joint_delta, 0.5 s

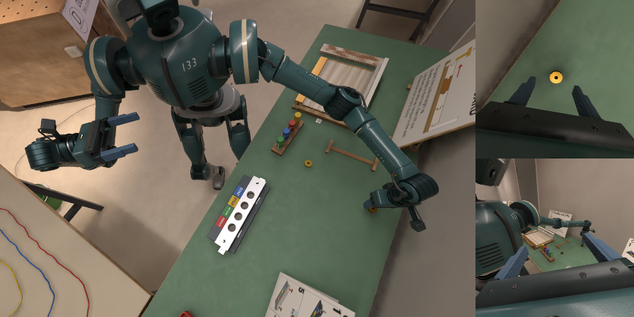R joints 41 22 -8 120 -59 84 -41, 320 -64 1249, -30 95 -7, 92 31 25, 110. L joints 39 61 -23 51 -121 91 -23, 430 632 881, -2 1 -100, 0 -100 -1, 72. Torso joints 434. Base. Camera 597 253 1663, -42 -12 -90, -1 99 -13

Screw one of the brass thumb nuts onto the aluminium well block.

L491467485448492445484478
